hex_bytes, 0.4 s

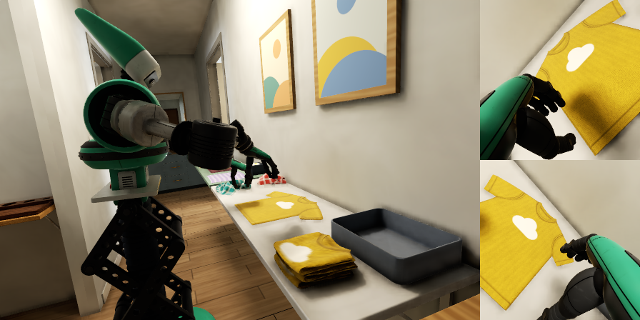R 55 221 884, 1 100 -1, 85 0 52, 96, tips 15 -12 123, 21 106 124, 4 106 125, -13 107 122, -28 104 102. L -18 305 1117, 0 100 0, -100 0 -4, 42, tips 15 -18 124, 21 -75 125, 4 -75 125, -12 -76 122, -28 -78 110. Base. Camera 408, -1 16 99, 100 9 0

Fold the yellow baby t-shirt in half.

8207F785C7FF7FD7F500080183280D8007CE80D8007CD8008007CD8008007DA81980781680F800800800904800800800800800800800800800800800800800800800800800800
